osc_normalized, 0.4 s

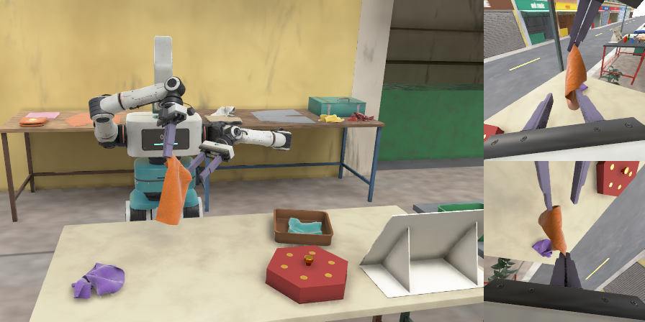R 556 -22 1169, 57 -16 -81, 77 45 45, 2. L 514 81 1080, 65 -66 -39, -71 -70 0, 58. Base. Camera 2008 -117 1606, -93 23 -30, 23 97 4

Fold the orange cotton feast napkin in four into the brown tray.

[0.000, 0.000, 0.000, 0.000, 0.000, 0.000, 1.00, -0.126, 0.105, 0.047, -0.015, -0.021, -0.002, 0.10, 0.000, 0.000, 0.000]
